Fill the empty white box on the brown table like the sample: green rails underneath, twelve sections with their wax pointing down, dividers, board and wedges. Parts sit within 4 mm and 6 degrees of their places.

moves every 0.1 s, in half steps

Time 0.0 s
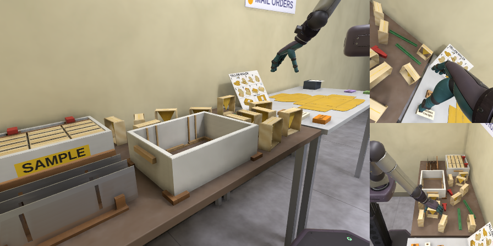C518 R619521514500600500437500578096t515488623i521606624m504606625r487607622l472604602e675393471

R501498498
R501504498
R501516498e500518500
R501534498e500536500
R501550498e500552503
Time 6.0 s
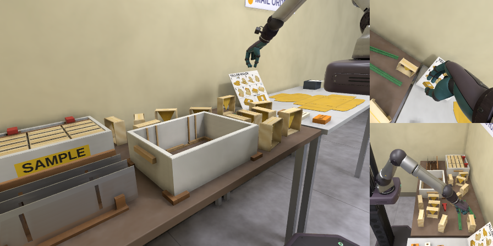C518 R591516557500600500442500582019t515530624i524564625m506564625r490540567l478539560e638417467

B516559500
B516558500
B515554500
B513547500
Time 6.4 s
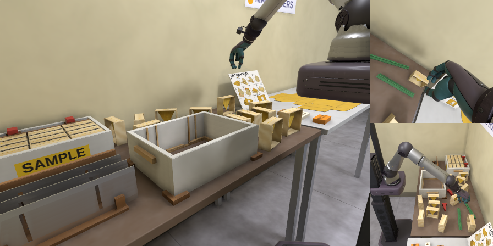C518 R566516546500600500442500582019t515530624i524564625m506564625r490540567l478539560e614417457

B510537499
B507526499
B504513500
hold
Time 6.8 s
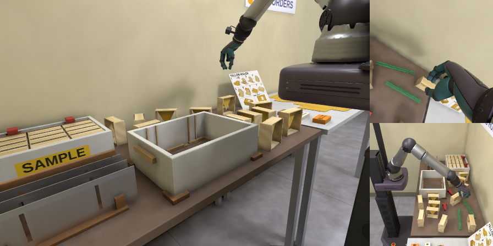C518 R555516541501600500442500582019t515530624i524564625m506564625r490540567l478539560e603417452

hold
hold
hold
hold
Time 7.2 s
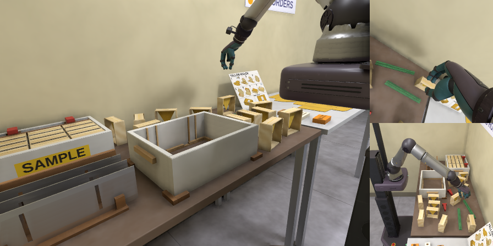C518 R556516541500600500442500582019t515530624i524564625m506564625r490540567l478539560e603417452

hold
hold
R501502498
R498524499
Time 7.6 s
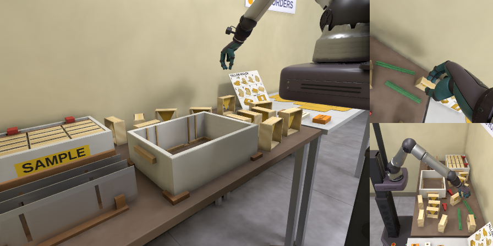C518 R555517541500600500442500582019t515530624i524564625m506564625r490540567l478539560e603417452

R497554497
R495592496
R497618497
R497638497
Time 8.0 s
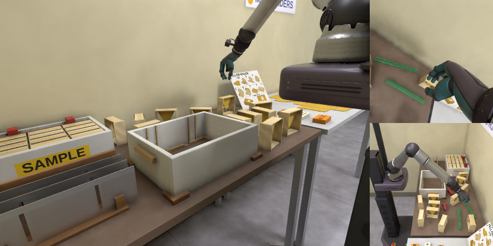C518 R554533541500600500442500582019t515530624i524564625m506564625r490540567l478539560e602423458

R498646499
R500650497
R500648497
R500642497
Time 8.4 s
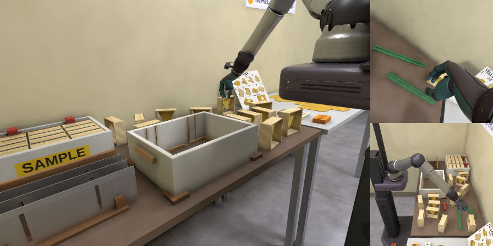C518 R554559541500600500442500582019t515530624i524564625m506564625r490540567l478539560e603438469

R500630497
R501606496
R501578496
R501544496
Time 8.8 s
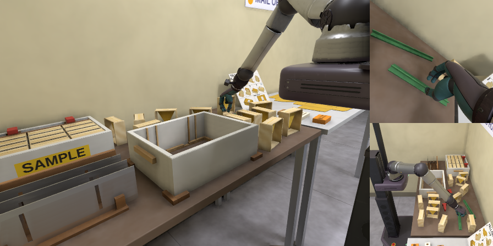C518 R554576541500600500442500582019t515530624i524564625m506564625r490540567l478539560e604454476

R501518498
hold
hold
hold
R500522497t500505500i500495500m500495500
